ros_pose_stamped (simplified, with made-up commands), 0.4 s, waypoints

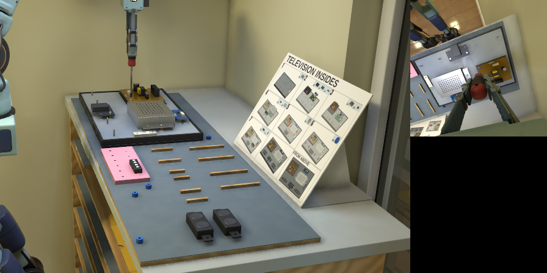R 471 325 221, 0 0 -100, 9 100 0, 30. Base. Camera 57 -1533 644, 32 88 -35, 95 -32 4
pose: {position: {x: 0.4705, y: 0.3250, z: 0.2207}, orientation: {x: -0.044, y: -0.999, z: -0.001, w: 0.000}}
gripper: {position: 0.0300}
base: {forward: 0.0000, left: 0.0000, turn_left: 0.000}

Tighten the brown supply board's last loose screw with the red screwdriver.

pose: {position: {x: 0.4708, y: 0.3259, z: 0.2188}, orientation: {x: -0.045, y: -0.999, z: -0.001, w: 0.000}}
gripper: {position: 0.0163}
base: {forward: 0.0000, left: 0.0004, turn_left: 0.000}
